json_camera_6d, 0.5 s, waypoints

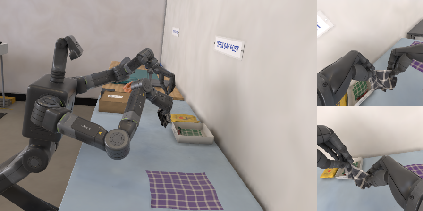R 32 5 1468, 2 43 90, 98 18 -11, 0, tips 15 37 125, 20 51 126, 4 47 126, -13 47 122, -27 49 109. L 50 -73 1501, 11 99 10, -97 9 23, 0, tips 16 -38 125, 22 -51 126, 4 -48 126, -13 -47 121, -28 -49 109. Base. Camera 674, 10 -96 -28
{"right": {"position": [0.032, 0.005, 1.468], "rotation": [0.208, -0.886, 0.414, 0.978, 0.179, -0.109], "gripper": 0.000, "thumb": [0.015, 0.037, 0.125], "index": [0.020, 0.051, 0.126], "middle": [0.004, 0.047, 0.126], "ring": [-0.013, 0.047, 0.122], "little": [-0.027, 0.049, 0.109]}, "left": {"position": [0.050, -0.073, 1.501], "rotation": [-0.219, 0.118, -0.969, -0.969, 0.086, 0.230], "gripper": 0.000, "thumb": [0.016, -0.038, 0.125], "index": [0.022, -0.051, 0.126], "middle": [0.004, -0.048, 0.126], "ring": [-0.013, -0.047, 0.121], "little": [-0.028, -0.049, 0.109]}, "base": [0.000, 0.000, 0.000]}

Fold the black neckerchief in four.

{"right": {"position": [0.032, 0.005, 1.466], "rotation": [0.208, -0.886, 0.413, 0.978, 0.179, -0.109], "gripper": 0.000, "thumb": [0.017, 0.059, 0.117], "index": [0.020, 0.039, 0.121], "middle": [0.005, 0.042, 0.123], "ring": [-0.013, 0.048, 0.122], "little": [-0.028, 0.049, 0.109]}, "left": {"position": [0.050, -0.073, 1.499], "rotation": [-0.220, 0.118, -0.968, -0.969, 0.086, 0.231], "gripper": 0.000, "thumb": [0.016, -0.048, 0.122], "index": [0.021, -0.043, 0.123], "middle": [0.004, -0.045, 0.124], "ring": [-0.013, -0.047, 0.122], "little": [-0.028, -0.049, 0.109]}, "base": [0.000, 0.000, 0.000]}
